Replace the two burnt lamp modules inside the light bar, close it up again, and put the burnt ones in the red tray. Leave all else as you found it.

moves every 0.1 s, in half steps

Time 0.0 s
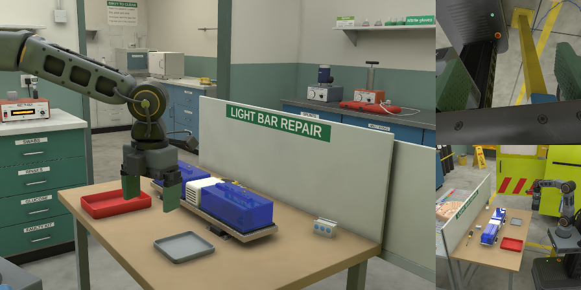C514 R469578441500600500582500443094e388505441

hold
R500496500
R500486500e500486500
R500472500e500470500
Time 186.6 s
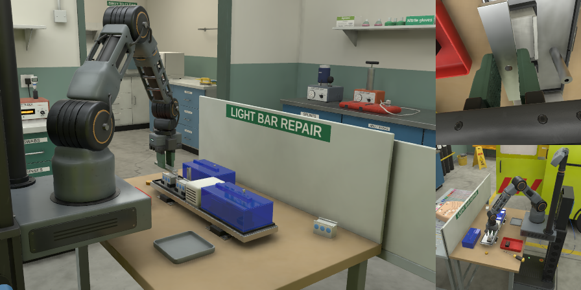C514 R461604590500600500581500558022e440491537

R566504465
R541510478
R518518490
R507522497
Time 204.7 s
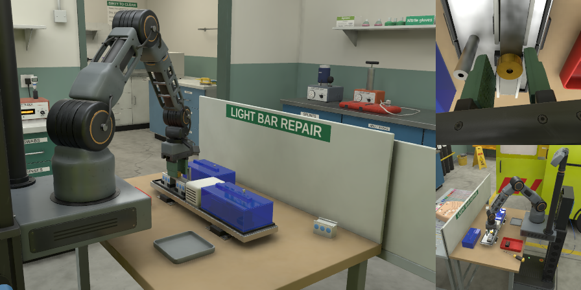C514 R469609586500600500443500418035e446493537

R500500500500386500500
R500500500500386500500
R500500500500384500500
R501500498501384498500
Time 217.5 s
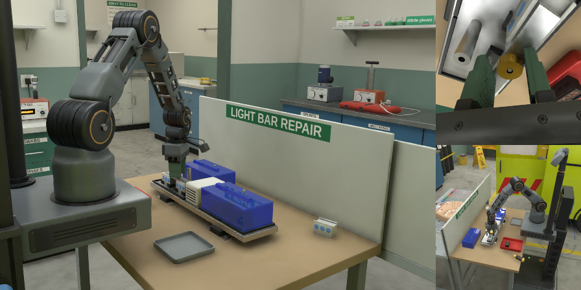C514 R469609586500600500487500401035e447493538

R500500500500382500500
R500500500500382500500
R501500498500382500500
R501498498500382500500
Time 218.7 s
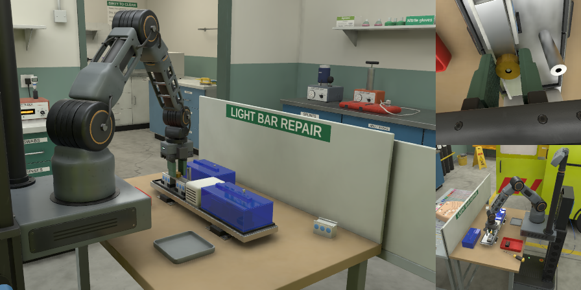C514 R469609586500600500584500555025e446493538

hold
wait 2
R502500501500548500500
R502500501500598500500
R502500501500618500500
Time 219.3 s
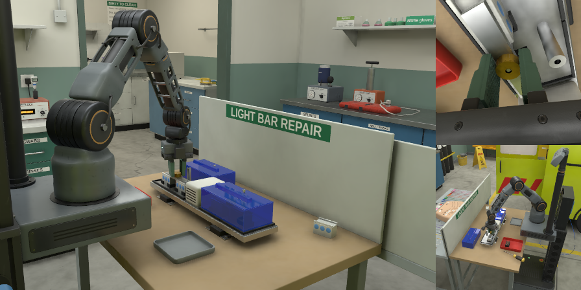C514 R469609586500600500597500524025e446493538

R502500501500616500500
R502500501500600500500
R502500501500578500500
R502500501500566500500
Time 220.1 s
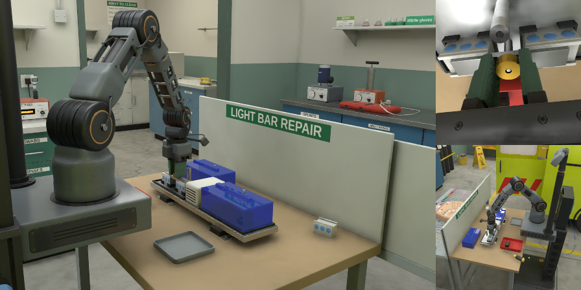C514 R469609586500600500563500422025e446493538

R500500500500564500500
R502500501500564500500
R502500501500564500500
R502500501500564500500
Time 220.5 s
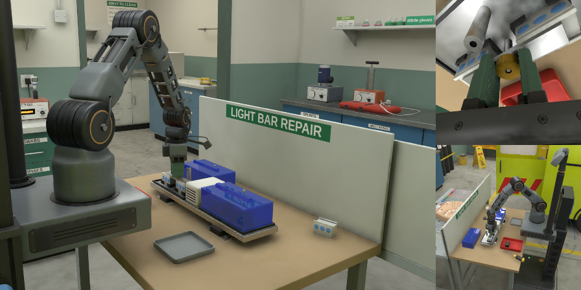C514 R469609586500600500515499401025e447493538

R499500502500562500500
R499500502502546501500
R499500502503530499500
R499500502501524498500
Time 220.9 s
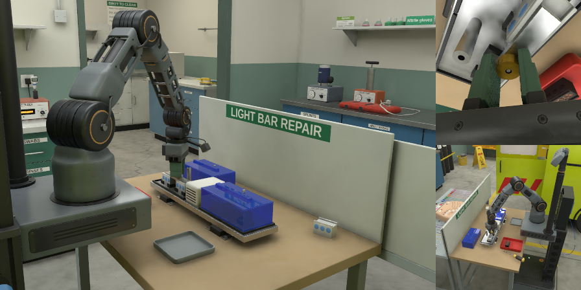C514 R469609586500600500481500402023e447493538

R499500502500522500500
R499500502500522500500
R499500502500522500500
R500500500500498500500
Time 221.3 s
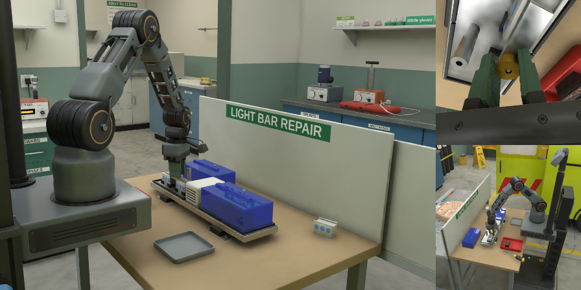C514 R469609586501600500467500405023e446493538

hold
hold
hold
hold
R500500500500498500511
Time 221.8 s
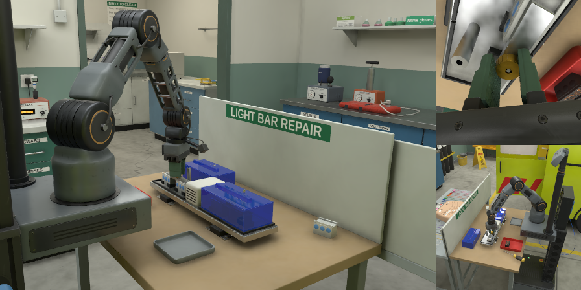C514 R469609586501600500470500405023e446493538

hold
hold
hold
hold
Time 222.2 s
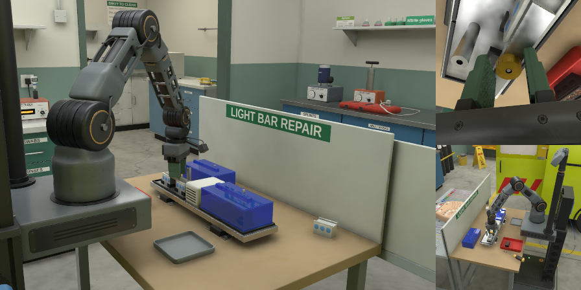C514 R469609586501600500470500405034e446493538

hold
R500500500
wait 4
R500502500
hold
hold
hold
R501482498
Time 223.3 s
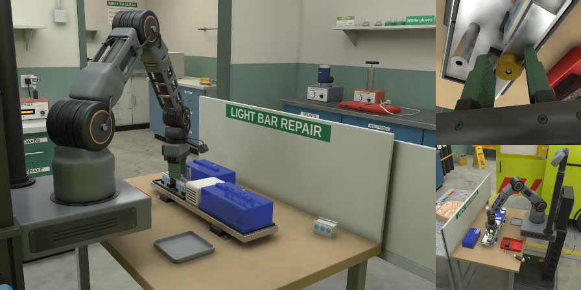C514 R469610586501600500470500405034e446493538

R502466504
R511466521500510500500
R524476545500524500503
R543486578500538500500
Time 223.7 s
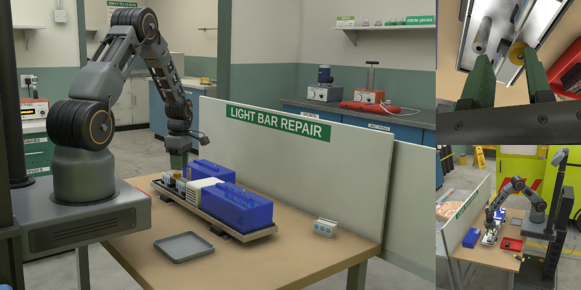C514 R471603590501600500462500407034e446492537

R559492607500550500500
R569506617501556503500
R572518612502556501500
R561520589502546501500
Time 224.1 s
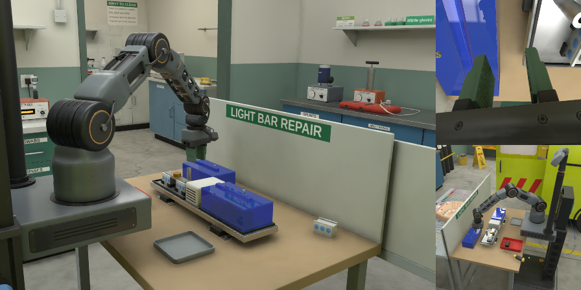C514 R485604613500600499430499428037e453510548

R544516562501534498500
R524510534501518498500
hold
hold
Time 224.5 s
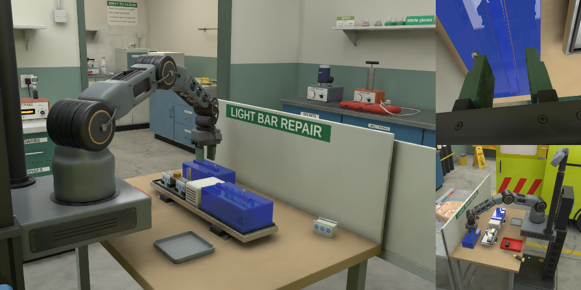C514 R491606622500600499420500440037e456522553

hold
R502506501
R502514501
R503524499
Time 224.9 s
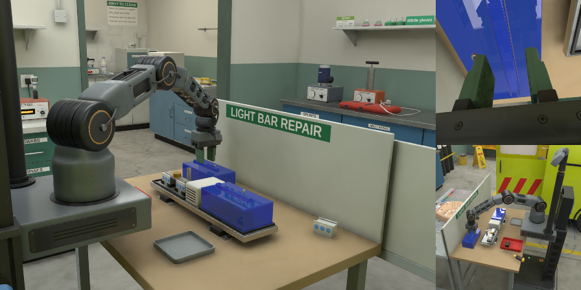C514 R491608622500600500420500440037e456523553

R503526499
R503522499
R500516500500502500474
R500508500
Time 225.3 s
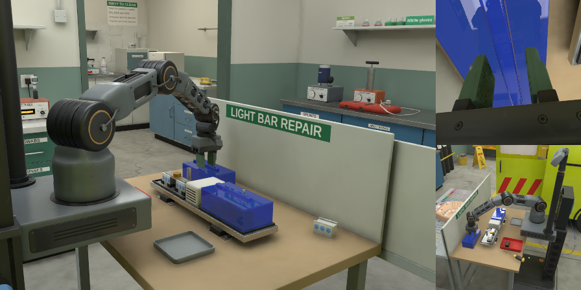C514 R492612622500600500420500441037e457526554

hold
hold
hold
hold
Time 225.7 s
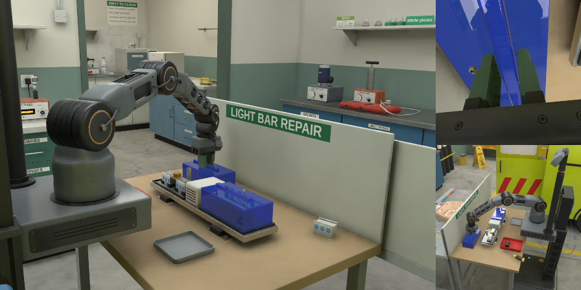C514 R492613622500600500419500441018e457526554

hold
hold
hold
R500500500500498500494
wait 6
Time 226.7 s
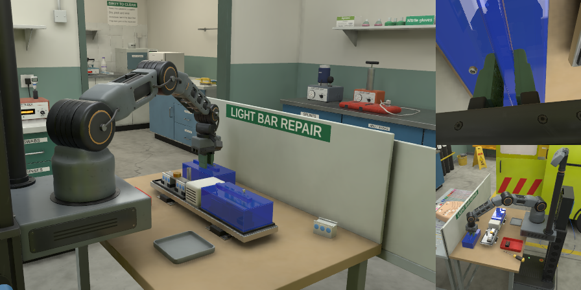C514 R492613622500600500420500440016e457526554

R500488500
R500474500
R498456496
R493440489
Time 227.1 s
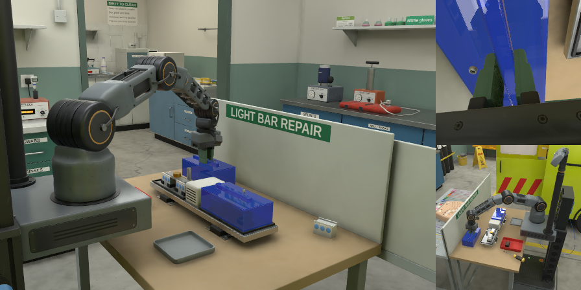C514 R492608622500600500420500440016e457523553

R481414470
R469398448500502500500
R454402422
R444424404
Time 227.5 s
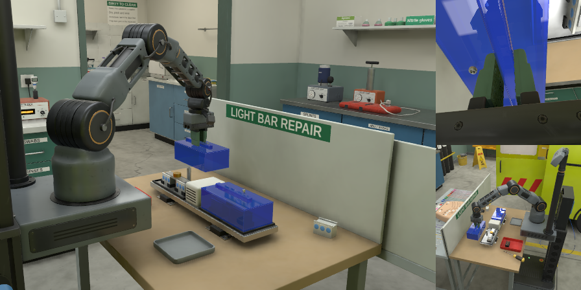C514 R484587609501600500419501441016e451501543

R435452392
R434476389
R447500411
R466518441
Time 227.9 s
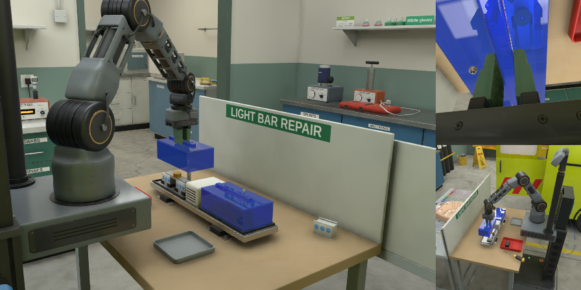C514 R472583589500600500419501441016e443484528

R483540471
R495556490
R499564497
R502560501
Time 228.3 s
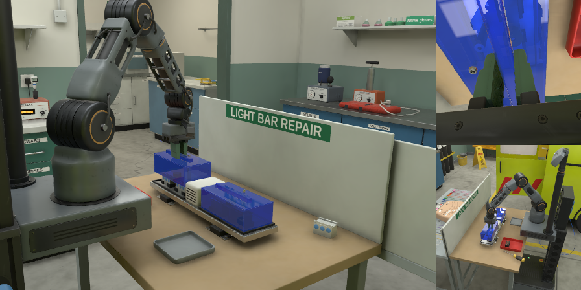C514 R470596586500600500419500441016e444486530

R500536500
hold
hold
hold
hold
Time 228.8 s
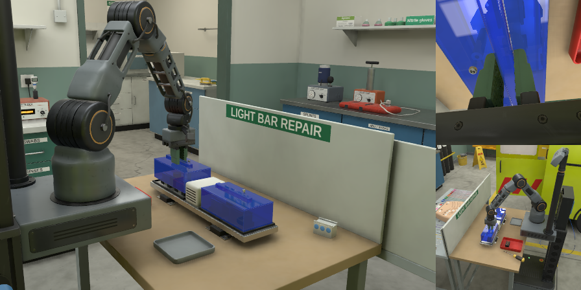C514 R470599586500600500419500441016e445488533

R500504500500500500505
R500510500
R500512500
R500510500
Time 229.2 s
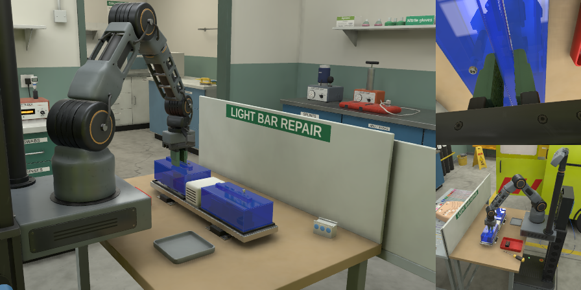C514 R470601586500600500419500441016e445489533

hold
hold
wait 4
R500500500500502500500
hold
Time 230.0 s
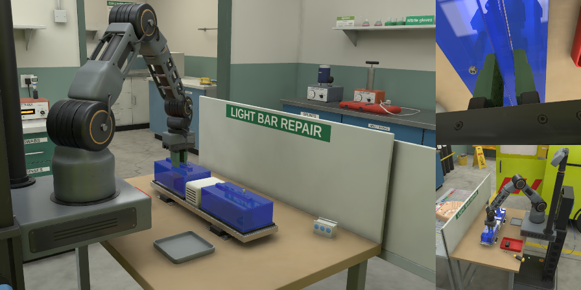C514 R470601586500600500419500441016e445489534

hold
hold
R498498499
hold
hold
R500498500
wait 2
R500500500
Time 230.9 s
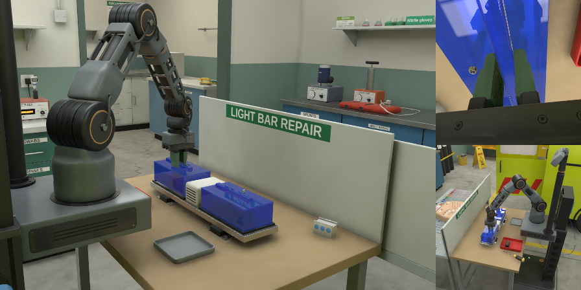C514 R470601586500600500419500442016e445489534

R500502500
R500504500
R500504500
R500504500
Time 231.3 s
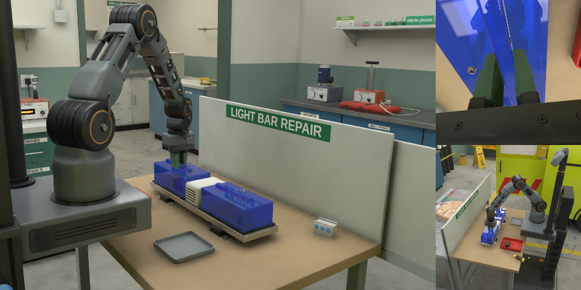C514 R470603586500600500419500442016e446490534

R500504500
R500504500
R500504500
R500502500
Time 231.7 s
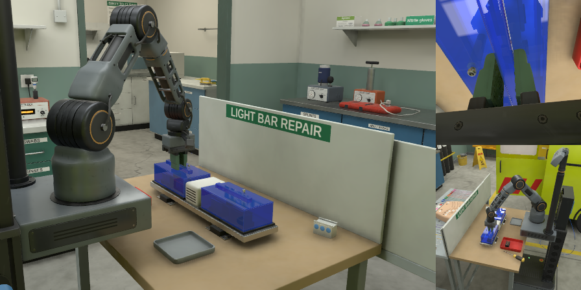C514 R470603587500600500419500442016e446490535

hold
hold
R500502500500500500520
hold
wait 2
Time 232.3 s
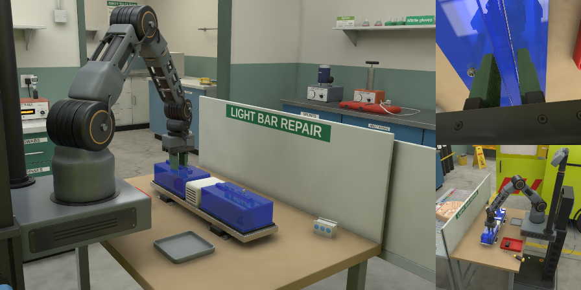C514 R470604587500600500419500442027e446491535

hold
hold
hold
hold
R500480500
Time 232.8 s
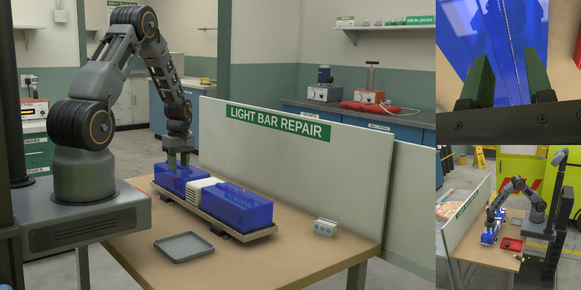C514 R470603587500600500419500442036e446491535

R501464498
R507466488
R518480474499500502496
R536484452
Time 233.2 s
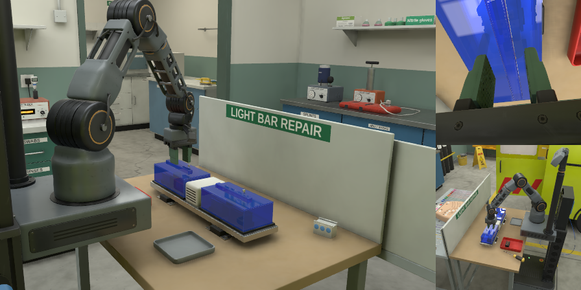C514 R472597583500600500419499442036e445487531

R552484431500500500500
R568488408
R577494394
R582500389
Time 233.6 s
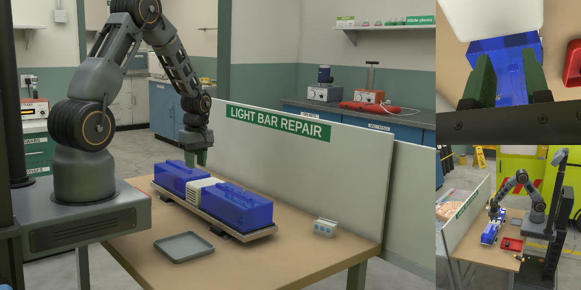C514 R487595563500600500419500442032e450482521

R583502387
R584504385
R583504387
R574504398
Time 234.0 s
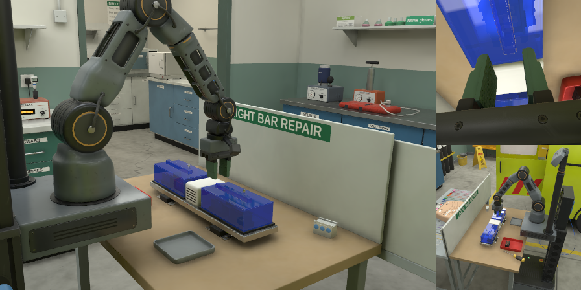C514 R504596539499600500419500442032e457481510

R563504412
R548502438
R532500459
R515500479
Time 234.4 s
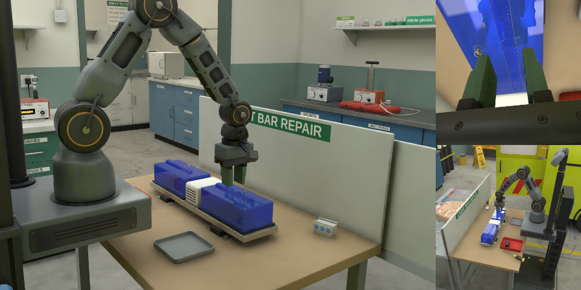C514 R513596527499600500419500442032e462482504

hold
hold
hold
hold
R500508500
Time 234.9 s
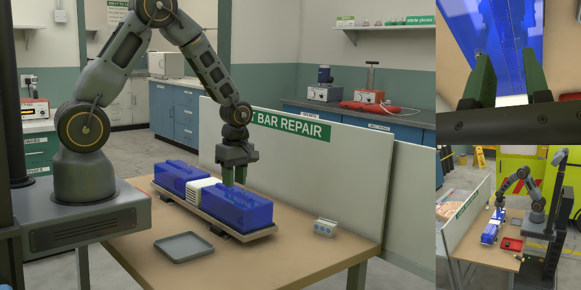C514 R513596526500600500419500441032e463482504

R499516502
R499526502
R498530499
R498526499501500498500
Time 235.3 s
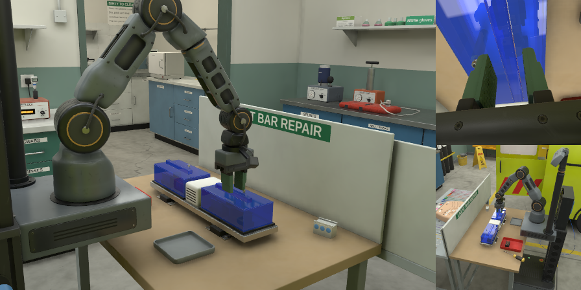C514 R513601526500600500419500441032e465484505

R500518500501500498479
hold
R500502500
hold
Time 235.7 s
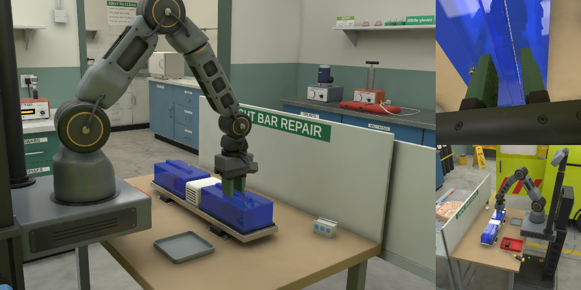C514 R513604526500600500419500441027e467485506

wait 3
R500500500500500500494
hold
hold
R500490500500500500505
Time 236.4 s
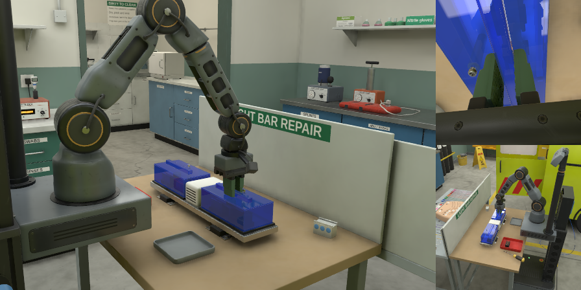C514 R513603526500600500419500441016e467485506

R500484500
R500486500
hold
hold
R500498500
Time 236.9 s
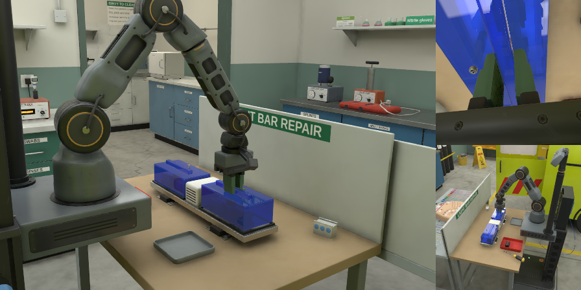C514 R513601526500600500419500441016e465484505

hold
hold
R500466500500500500504
R500434500
R500420500
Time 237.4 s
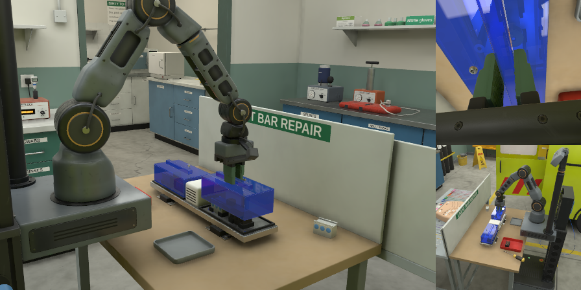C514 R512592526500600500419500441016e461481503

R501426503
R508442514
R519460530
R540474562
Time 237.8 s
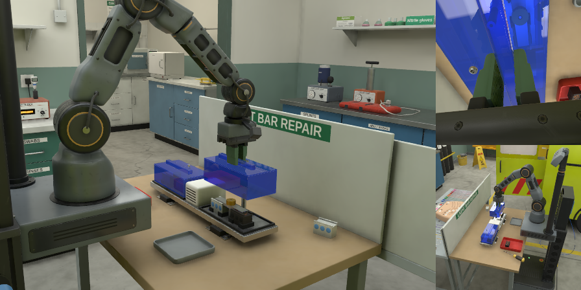C514 R515581531500600500419500442016e456478502

R556484593
R564508610
R564532610
R560562600
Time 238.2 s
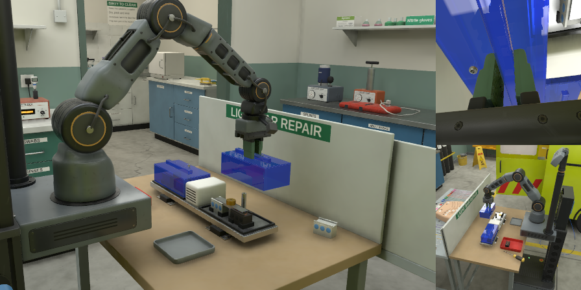C514 R529585553500600499419500442016e466488513

R552584588
R537600565
R526602542
R515580521
